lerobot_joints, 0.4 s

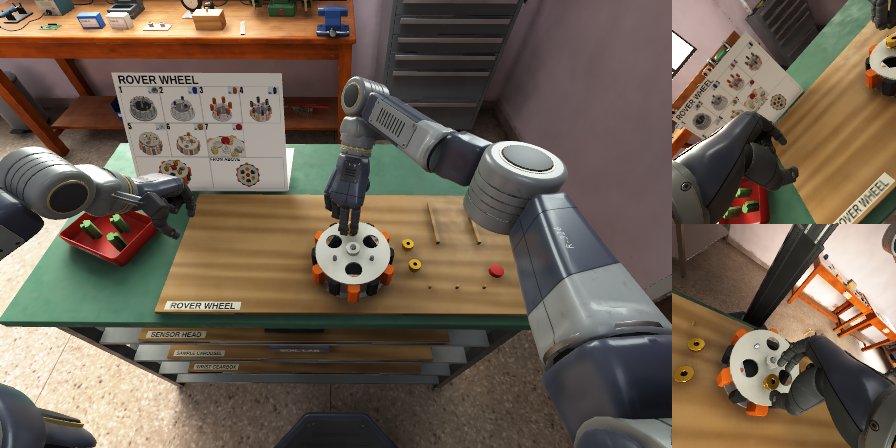R joints -2 82 -87 27 111 -110 -131, 519 -34 127, 0 0 -100, -96 28 0, 38, tips 15 20 124, 24 73 125, 6 73 125, -10 40 66, -21 39 60. L joints 79 83 -90 110 72 -57 18, 475 296 173, 0 0 -100, -96 26 0, 23, tips 15 -20 125, 15 -73 126, 7 -44 74, -10 -40 66, -21 -39 60. Torso joints 603. Base. Head 0 52. Camera 110 3 637, 61 0 -79, 0 -100 0
{"right_j1.pos": -2.5, "right_j2.pos": 82.3, "right_j3.pos": -87.0, "right_j4.pos": 26.9, "right_j5.pos": 111.0, "right_j6.pos": -109.9, "right_j7.pos": -130.9, "right_grip.pos": 39, "right_thumb_x.pos": 15.1, "right_thumb_y.pos": 20.3, "right_thumb_z.pos": 124.2, "right_index_x.pos": 23.9, "right_index_y.pos": 73.0, "right_index_z.pos": 125.4, "right_middle_x.pos": 6.1, "right_middle_y.pos": 73.4, "right_middle_z.pos": 125.2, "right_ring_x.pos": -9.8, "right_ring_y.pos": 39.8, "right_ring_z.pos": 65.9, "right_little_x.pos": -21.1, "right_little_y.pos": 39.0, "right_little_z.pos": 59.7, "left_j1.pos": 79.2, "left_j2.pos": 82.8, "left_j3.pos": -89.8, "left_j4.pos": 109.6, "left_j5.pos": 72.3, "left_j6.pos": -56.9, "left_j7.pos": 17.9, "left_grip.pos": 24, "left_thumb_x.pos": 14.7, "left_thumb_y.pos": -20.0, "left_thumb_z.pos": 124.6, "left_index_x.pos": 14.9, "left_index_y.pos": -73.4, "left_index_z.pos": 125.7, "left_middle_x.pos": 6.5, "left_middle_y.pos": -43.6, "left_middle_z.pos": 73.8, "left_ring_x.pos": -9.5, "left_ring_y.pos": -40.1, "left_ring_z.pos": 66.1, "left_little_x.pos": -21.1, "left_little_y.pos": -38.9, "left_little_z.pos": 59.9, "t1.pos": 603.3, "forward.pos": 0.0, "left.pos": 0.0, "turn_left.pos": 0.0, "pan.pos": 0.1, "tilt.pos": 52.0}

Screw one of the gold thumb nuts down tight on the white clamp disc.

{"right_j1.pos": -3.4, "right_j2.pos": 82.1, "right_j3.pos": -87.3, "right_j4.pos": 25.8, "right_j5.pos": 110.4, "right_j6.pos": -110.4, "right_j7.pos": -132.8, "right_grip.pos": 39, "right_thumb_x.pos": 15.1, "right_thumb_y.pos": 20.4, "right_thumb_z.pos": 124.2, "right_index_x.pos": 23.9, "right_index_y.pos": 73.0, "right_index_z.pos": 125.3, "right_middle_x.pos": 6.1, "right_middle_y.pos": 73.4, "right_middle_z.pos": 125.2, "right_ring_x.pos": -9.9, "right_ring_y.pos": 39.8, "right_ring_z.pos": 65.8, "right_little_x.pos": -20.9, "right_little_y.pos": 38.9, "right_little_z.pos": 59.7, "left_j1.pos": 79.2, "left_j2.pos": 82.8, "left_j3.pos": -89.8, "left_j4.pos": 109.5, "left_j5.pos": 72.3, "left_j6.pos": -56.9, "left_j7.pos": 17.9, "left_grip.pos": 24, "left_thumb_x.pos": 14.9, "left_thumb_y.pos": -20.1, "left_thumb_z.pos": 124.6, "left_index_x.pos": 14.5, "left_index_y.pos": -73.2, "left_index_z.pos": 125.8, "left_middle_x.pos": 6.4, "left_middle_y.pos": -42.9, "left_middle_z.pos": 73.7, "left_ring_x.pos": -9.6, "left_ring_y.pos": -40.1, "left_ring_z.pos": 65.7, "left_little_x.pos": -20.6, "left_little_y.pos": -38.9, "left_little_z.pos": 60.0, "t1.pos": 603.3, "forward.pos": 0.0, "left.pos": 0.0, "turn_left.pos": 0.0, "pan.pos": 0.2, "tilt.pos": 52.0}
